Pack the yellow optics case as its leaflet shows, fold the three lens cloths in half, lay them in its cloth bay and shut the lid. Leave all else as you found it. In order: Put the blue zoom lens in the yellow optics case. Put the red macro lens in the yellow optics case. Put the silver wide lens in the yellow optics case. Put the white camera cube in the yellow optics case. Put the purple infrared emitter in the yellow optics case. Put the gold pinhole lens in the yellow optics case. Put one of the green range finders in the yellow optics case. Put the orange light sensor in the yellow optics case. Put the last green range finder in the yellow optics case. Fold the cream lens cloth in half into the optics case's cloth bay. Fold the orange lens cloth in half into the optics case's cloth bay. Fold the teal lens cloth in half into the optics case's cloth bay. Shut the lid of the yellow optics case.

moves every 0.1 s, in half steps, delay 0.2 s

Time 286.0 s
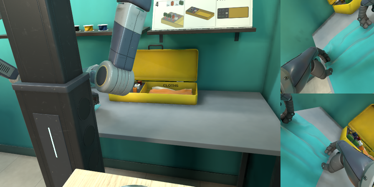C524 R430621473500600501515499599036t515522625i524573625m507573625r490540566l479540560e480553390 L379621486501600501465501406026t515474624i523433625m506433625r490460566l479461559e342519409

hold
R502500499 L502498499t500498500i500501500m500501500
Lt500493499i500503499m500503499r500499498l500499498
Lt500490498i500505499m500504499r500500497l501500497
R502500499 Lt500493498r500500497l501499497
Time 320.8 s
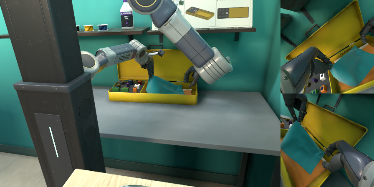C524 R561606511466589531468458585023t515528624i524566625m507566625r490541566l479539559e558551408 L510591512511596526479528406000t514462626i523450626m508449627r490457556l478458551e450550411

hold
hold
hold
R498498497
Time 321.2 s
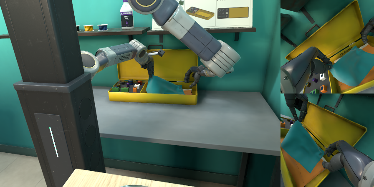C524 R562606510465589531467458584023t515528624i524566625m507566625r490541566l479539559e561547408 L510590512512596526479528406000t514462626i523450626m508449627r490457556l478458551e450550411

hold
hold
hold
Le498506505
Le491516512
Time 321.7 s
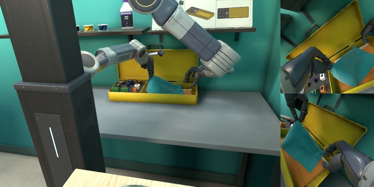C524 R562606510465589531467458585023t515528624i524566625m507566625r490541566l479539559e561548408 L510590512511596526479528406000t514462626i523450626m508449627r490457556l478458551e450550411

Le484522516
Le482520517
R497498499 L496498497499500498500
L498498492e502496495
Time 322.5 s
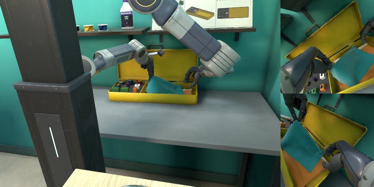C524 R562606510465589531467458585023t515528624i524566625m507566625r490541566l479539559e561548408 L510590510512596525479527406000t514462626i523450626m508449627r490457556l478458551e446554413

L496496477
L496496477
L496498477497500499500
L496498477
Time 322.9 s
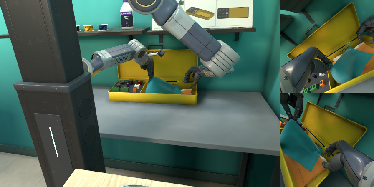C524 R562606510465589531467458585023t515528624i524566625m507566625r490541566l479539559e561548408 L510590505512596525479527406000t514462626i523450626m508449627r490457556l478458551e445554411

L496498481
L496498484
L498498488
L498498492
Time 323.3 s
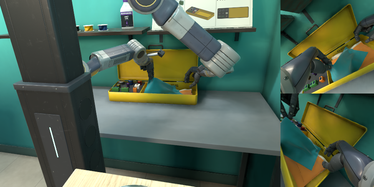C524 R562606510465589531467458585023t515528624i524566625m507566625r490541566l479539559e561548408 L510590501512596523478526406000t514462626i523450626m508449627r490457556l478458551e443554408

hold
hold
L499498498
hold
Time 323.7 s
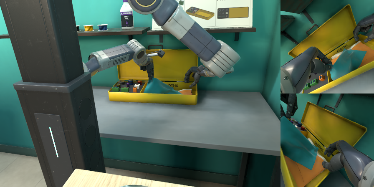C524 R562606510465589531467458585023t515528624i524566625m507566625r490541566l479539559e561548408 L509590500512596523478526406000t514462626i523450626m508449627r490457556l478458551e442555407

hold
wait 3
R493498499499502498500 L496498500500502500500
R488498502499504498500t500499500i500501500m500501500 L494498501
R481498504499506498500 L490498503
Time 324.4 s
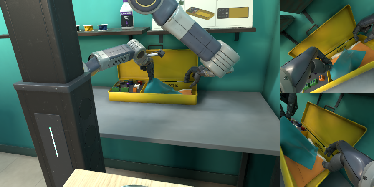C524 R562606510465589531467458585023t515528624i524566625m507566625r490541566l479539559e561548408 L510590500512597523478525406000t514462626i523450626m508449627r490457556l478458551e442554407

R475496505498508497500t500499500i500501500 L487496505500502500500
R467496507499510494500i500501500 L485494506
R461496508498510492500t500499500i500501500m500501500 L484494509501502502500
R459496509498512492500 L483496510501504502500
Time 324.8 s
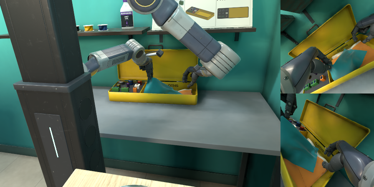C524 R559606511468590531471459586025t515527624i524567625m507567625r490541566l479539559e560548405 L508589501512597523477525406000t514462626i523450626m508449627r490457556l478458551e441555407

R459496509499512494500t500498500i500501500m500502500 L483496510
R459496509499512494500 L483496510500502500500
R461496508499512494500i500501500 L483494510501502502500
R465496508497512495500 L486496508501502502500
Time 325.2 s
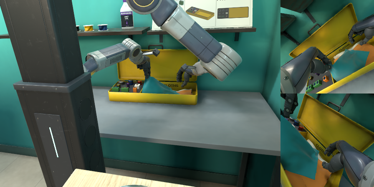C524 R550606513476592532476462589027t514526624i524568625m507568625r490541566l479539559e560548401 L505588503512597523475525407000t514462626i523450626m508449627r490457556l478458551e440556408

R472496507497510495500 L487496505
R479496503500506496500e511488508 L490496503500502500500
R483498503 L492498502
R491498500
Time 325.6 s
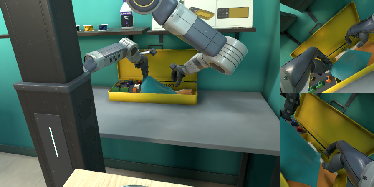C524 R544605516483593532483465592029t514525624i524569625m507569625r490541566l479539559e564543402 L502588505511597523473525407000t514462626i523450626m508449627r490457556l478458551e440557408

hold
hold
hold
R496498500500502500500
R492500502e499502503
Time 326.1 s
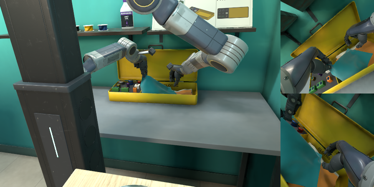C524 R542605516484593533483465592029t514525624i524569625m507569625r490541566l479539559e564543403 L501588505511597523473525407000t514462626i523450626m508449627r490457556l478458551e439557409

R491502505501500497500e496506505
R491502505500502496500e499502507
R490502506
R488502507501502497500
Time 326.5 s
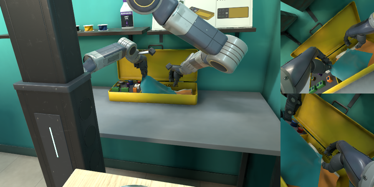C524 R541606517485593533484465592029t514525624i524569625m507569625r490541566l479539559e564543403 L501588505511597523473525407000t514462626i523450626m508449627r490457556l478458551e439557409

R490502506t501500500m500499500
R490500506501500497500t501501500i500499500
R489500504
R487502505501502497500
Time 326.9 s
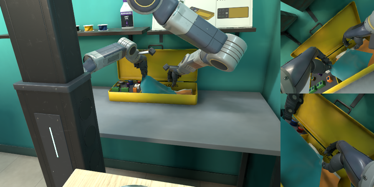C524 R539606518487593533484465592029t515525624i524569625m507569625r490541566l479539559e565543406 L501588505511597523473525407000t514462626i523450626m508449627r490457556l478458551e439557409

R488502507500502496500
R490500506
R490500506499502498500m500499500
R490502506501504497500t500502500i499498500m499498500r500500499
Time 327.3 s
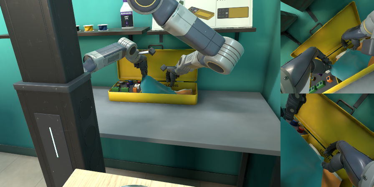C524 R537607520489594533484465592027t515526624i524568625m507568625r490541566l479539559e563546406 L501588505511597523473525407000t514462626i523450626m508449627r490457556l478458551e439557409

R490502506501502497500t500501500i500499500m500499500r500499500
R491502505501502497500
R490502506501502497500t500499500i500501500m500501500
R490502506501502497500
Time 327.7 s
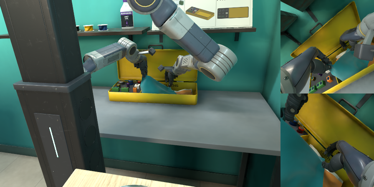C524 R536608521491594533485466593025t515527624i524567625m506567625r490540566l479539559e559550406 L501588505511597523473525407000t514462626i523450626m508449627r490457556l478458551e439557409

R490504506500500496500
R491504505
R492506502499502498500
R494508501
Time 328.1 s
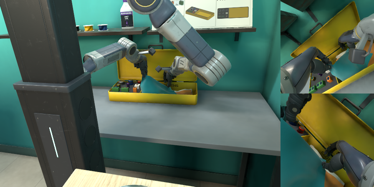C524 R534609523494594533485466593027t515526624i524567625m506568625r490540566l479539559e554554407 L501588505511597523473525407000t514462626i523450626m508449627r490457556l478458551e439557409

R496508500
R494508501e492506502
R494510501e487510501
R496510500e487510501
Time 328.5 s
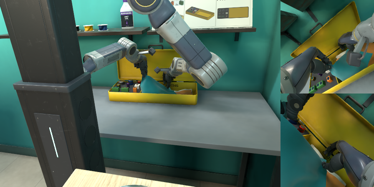C524 R533611524494594533486467593027t515526624i524568625m506568625r490540566l479539559e552556407 L501588505511597523473525407000t514462626i523450626m508449627r490457556l478458551e439557409

R497508499e487510501
R500508500e487510501
R500510500e487510501
R497510499e486510499
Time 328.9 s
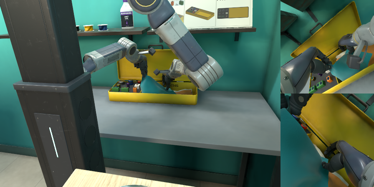C524 R532613524494594533486467593027t515526624i524568625m506568625r490540566l479539559e549559408 L501588505511597523473525407000t514462626i523450626m508449627r490457556l478458551e439557409

R497508499e486510499
R497506499e488508500
Re493504499
hold
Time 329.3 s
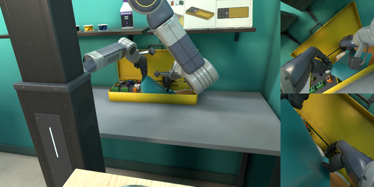C524 R533616524494594533486466593027t515526624i524568625m506568625r490540566l479539559e546561408 L501588505511597523473525407000t514462626i523450626m508449627r490457556l478458551e439557409

hold
hold
Rt499500501
hold
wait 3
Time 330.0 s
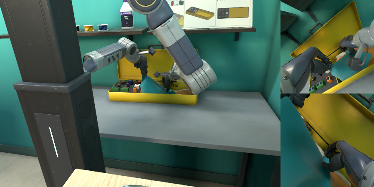C524 R532616524494594533486467593027t515526625i524568625m506568625r490540566l479539559e545562407 L501588505511597523473525407000t514462626i523450626m508449627r490457556l478458551e439557409

hold
Rt500500499
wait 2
R499502498502500499500
R497504499
R496506497
R496506497e488508500
R497504499t500499501e488508500
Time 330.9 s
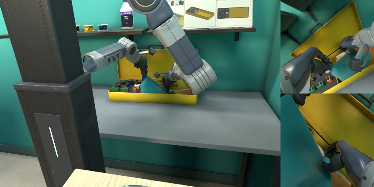C524 R533617524495594534486466593026t515527624i524568625m506568625r490540566l479539559e545561407 L501588505511597523473525407000t514462626i523450626m508449626r490457556l478458551e439557409

R497502499e497502502
Re501498502
hold
hold
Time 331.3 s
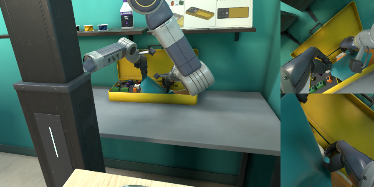C524 R532618524495594534486466593026t515527625i524568625m506568625r490540566l479539559e543563407 L501588505511597523473525407000t514462626i523450626m508449626r490457556l478458551e439557409

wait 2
Rt499498500
hold
L499498503
L500496509502500499500
L502496515503500498500
L502496520504500500500
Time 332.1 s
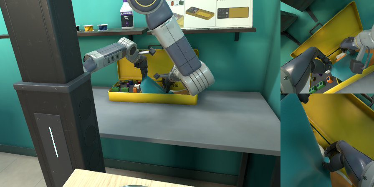C524 R532618524495594534486466593026t515526624i524568625m506568625r490540566l479539559e543562407 L502588506511597523473526407000t514462626i523450626m508449626r490457556l478458551e440557409

L503494526504500500500
Rt500498500 L505494529505500497500
L504496532505500497500
L504494532506500499500
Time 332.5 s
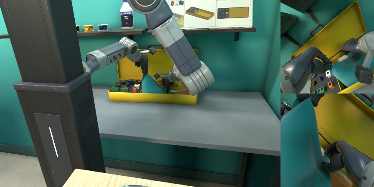C524 R532618524495594534486466593026t515526624i524568625m506568625r490540566l479539559e543562407 L503587512511596526473529408000t514462626i523450626m508449627r490457556l478458551e442556411

L506494531506500499500
L504494532508500498500
L504496532
L504494532505500497500
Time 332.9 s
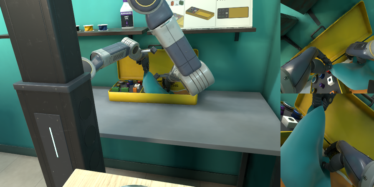C524 R532618524495594534486466593027t515526624i524568625m506568625r490540566l479539559e543562407 L504586519512594530473533409000t514462626i523450626m508449627r490457556l478458551e446556415

L504494532507500496500e508502523
L503496530506500499500e508502523
L503494526506500499500
L503494521
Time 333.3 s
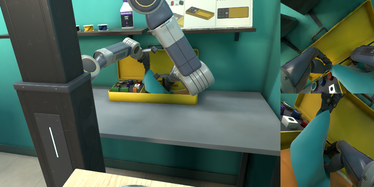C524 R532618524495594534486466593027t515526624i524568625m506568625r490540566l479539559e543563407 L506585527514593535474537411000t514462626i523450626m508449627r490457556l478458551e448555420

L502496515503500498500
L500498509
hold
L497498499
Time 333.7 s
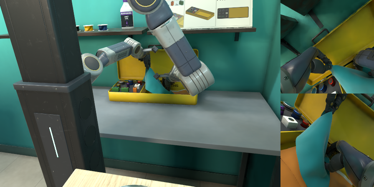C524 R532618524495594534486466593027t515526624i524568625m506568625r490540566l479539559e543563407 L507584531514592537474540412000t514462626i523450626m508449627r490457556l478458551e450555423

hold
hold
hold
hold
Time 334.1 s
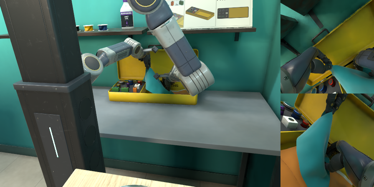C524 R532618524495594534486466593027t515526624i524568625m506568625r490540566l479539559e543563407 L507584532514592537474540412000t514462626i523450626m508449627r490457556l478458551e450555423

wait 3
R497496499
R495494498t500499501
R492494498501500497500
R492492498t500501500
R487492498
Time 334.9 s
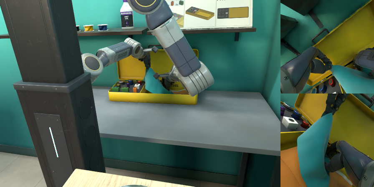C524 R532617524495594534486466593028t515525625i524568625m506568625r490540566l479539559e543563407 L507584532514592537474540412000t514462626i523450626m508449627r490457556l478458551e450555423

R485494497503500501500
R485496497
R487496498
R490498499
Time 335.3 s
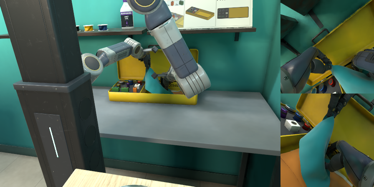C524 R530616524495594535486465592027t515526625i524568625m506568625r490540566l479539559e540564406 L507584532514592537474540412000t514462626i523450626m508449627r490457556l478458551e450555423

R495498498
R495498498
hold
hold
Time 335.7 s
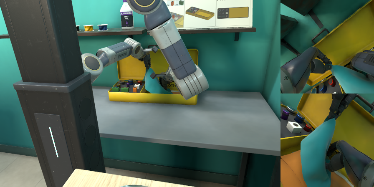C524 R528616524495594535485465592027t515526625i524568625m506568625r490540566l479539559e539565406 L507584532514592537474540412000t514462626i523450626m508449627r490457556l478458551e450555423

hold
R498500497t500503500i500499500m500499500
R496500493t501508498i500497499m500497499r500501498l500500499
R496500493t500505500i500495500m500495500r499500500l500499500
R494500494t500503500m500495500l500500501
Ri500497501r500500501l500500501
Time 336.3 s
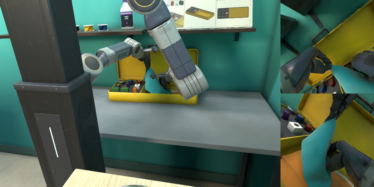C524 R528616523495594535485465592022t515529624i524566625m506567625r490540566l479539559e538565405 L507584532514592537474540412000t514462626i523450626m508449627r490457556l478458551e450555423

R495498496t500505499i500498499m500497499r500500499l500500499
Rt501512497i499494498m500495498r500500497l500500497
Rt501513496i499494498m500494498l501500497
Rt501507498i500497499m500497499r500500497l501501497
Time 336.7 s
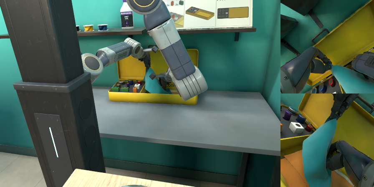C524 R527617522495594535485465592014t515533624i524562625m506561625r490540566l479539560e537566404 L507584532514592537474540412000t514462626i523450626m508449627r490457556l478458551e450555423

Rt500501500i500499500r500500497
Rt500497501i500501501m500501501r500500497l501500498
Rt499495502m500502501r500500497l500500498
Rm500501501r500501498
Rl500501499
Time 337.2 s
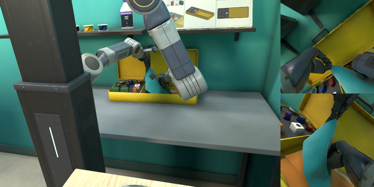C524 R527617522495594535485465592001t516542622i523558625m506557624r490540561l479540555e537566404 L507584532514592537474540412000t514462626i523450626m508449627r490457556l478458551e450555423

Rr500502501l500500501
Rt500501500i500499500m500499500r500501502
Rt501506498i500496499m500497499
Rt501512496i499494498m500494498r500500499l500501499
Rt501512496i499494498m500494498r500500497l501501498
Rt501510496
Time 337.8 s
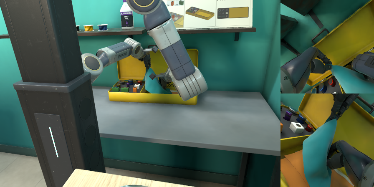C524 R527617522495594535485465592002t516540623i523557625m506557624r490541561l478540555e537566404 L507584532514592537474540412000t514462626i523450626m508449627r490457556l478458551e450555423

Ri499494498m499497499r500501497l500501498
Rt501510496i499493498
Rl500501498
Rm500497499r499501499
hold
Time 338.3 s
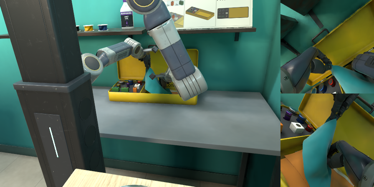C524 R527617522495594535485465592000t515544622i523556625m505552623r490542557l478542551e537566404 L507584532514592537474540412000t514462626i523450626m508449627r490457556l478458551e450555423

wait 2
R499496498
R501490497500502500500 L498498497
R503486496 L497498495
R502484495 L496500493498498501500
R505482493500500500500 L498500492
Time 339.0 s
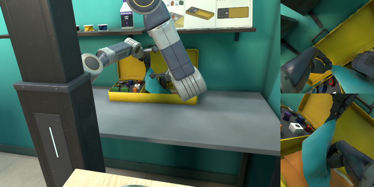C524 R527615522495594535486465593000t515544622i523556625m506552623r490543556l478542551e537566404 L507584531514592537474540412000t514462626i523450626m508449627r490457556l478458551e450555423

R508480493499502503500 L498500492497500499500
R509482492 L497500490
R514484492499502503500 L497500490498500501500
R514486492499504503500 L496500493498500501500
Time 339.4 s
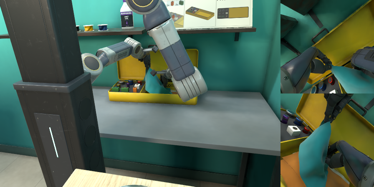C524 R529612521495594535488465593000t515545622i523556625m506552623r490543556l478542551e537566402 L507585530514592536475538411000t514462626i523450626m508449627r490457556l478458551e450555423

R512486493 L497500495497500499500
R510488494501502502500 L497500495
R509490495501502502500 L497498495
R505492497 L497498495
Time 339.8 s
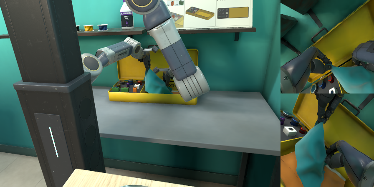C524 R532609520494594534490465593000t515545622i523556625m506552623r490543556l478542551e538565401 L507585529514593534474537411000t514462626i523450626m508449627r490457556l478458551e450555422

R503496496 L498498497498500501500
hold
hold
R497498499
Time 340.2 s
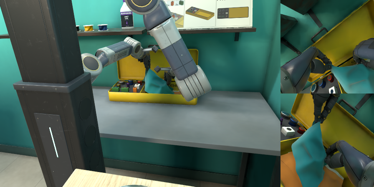C524 R534608519493594535491465593000t515545622i523556625m506552623r490543556l478542551e539564400 L506585528513593534474536410000t514462626i523450626m508449627r490457556l478458551e450554421

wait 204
R501494497499500503500 L498498497
R502492495 L499498494
R504488491 L499496489499502498500
R508482486498498501500 L499494487
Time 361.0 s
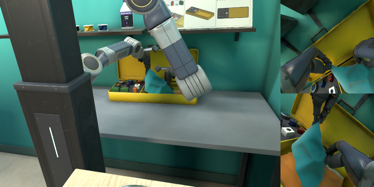C524 R534607519492594534491465593000t515545622i523556625m506552623r490543556l478542551e539564400 L507585528513593534474536410000t514462626i523450626m508449627r490457556l478458551e450554421

R511478482497498502500 L502494483497502499500
R513476482497498504500 L503494480497504499500
R513474482497498504500 L503494480497504499500
R511474482497498504500 L503494480497502499500
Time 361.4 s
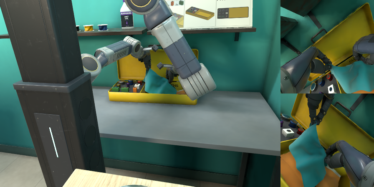C524 R536604516491594533491466594000t515545622i523556625m506552623r490543556l478542551e542562398 L507584525515594532473535410000t514462626i523450626m508449626r490457556l478458551e450554420

R513474482 L504492479497502499500
R513474482497498502500 L503492480497504499500
R512474480 L503492480496504497500
R512474480497500504500 L503494480e493504495
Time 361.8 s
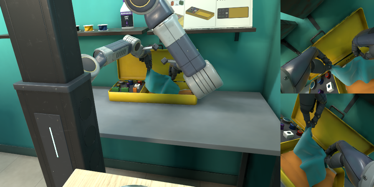C524 R540598512488594531491467594000t515545622i523556625m506552623r490543556l478542551e545559395 L509583520516594530471533410000t514462626i523450626m508449626r490457556l478458551e449554417

R512474480 L503492480497502499500
R512474480498500501500 L503492480497504499500
R512474480 L503494480497504499500
R512474480497500502500 L503494480497502499500
